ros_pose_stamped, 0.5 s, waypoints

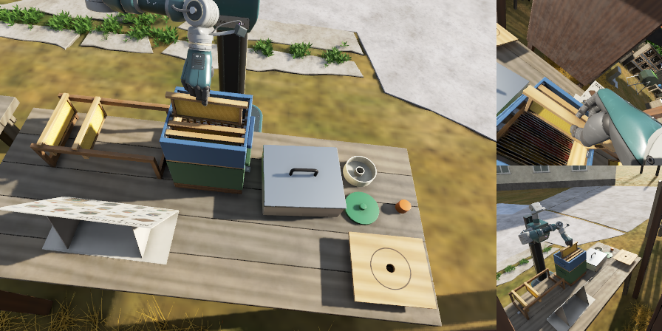R 556 -3 390, 0 0 -100, 100 0 0, 6, tips 16 32 124, 16 60 125, 7 45 63, -10 43 56, -22 42 51. Base. Camera 1139 140 1052, -50 0 -87, -9 99 5
pose: {position: {x: 0.5556, y: -0.0030, z: 0.3903}, orientation: {x: 0.709, y: 0.706, z: 0.000, w: 0.002}}
gripper: {position: 0.0059}
thumb: {thumb_x: 0.0157, thumb_y: 0.0317, thumb_z: 0.1239}
index: {index_x: 0.0156, index_y: 0.0599, index_z: 0.1250}
middle: {middle_x: 0.0068, middle_y: 0.0452, middle_z: 0.0627}
ring: {ring_x: -0.0103, ring_y: 0.0432, ring_z: 0.0557}
little: {little_x: -0.0218, little_y: 0.0417, little_z: 0.0508}
base: {forward: 0.0000, left: 0.0000, turn_left: 0.000}

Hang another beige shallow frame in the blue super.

pose: {position: {x: 0.5547, y: -0.0019, z: 0.3141}, orientation: {x: 0.707, y: 0.707, z: 0.001, w: 0.001}}
gripper: {position: 0.0000}
thumb: {thumb_x: 0.0171, thumb_y: 0.0425, thumb_z: 0.1209}
index: {index_x: 0.0174, index_y: 0.0498, index_z: 0.1217}
middle: {middle_x: 0.0067, middle_y: 0.0453, middle_z: 0.0627}
ring: {ring_x: -0.0107, ring_y: 0.0428, ring_z: 0.0552}
little: {little_x: -0.0211, little_y: 0.0409, little_z: 0.0514}
base: {forward: 0.0000, left: -0.0001, turn_left: 0.000}
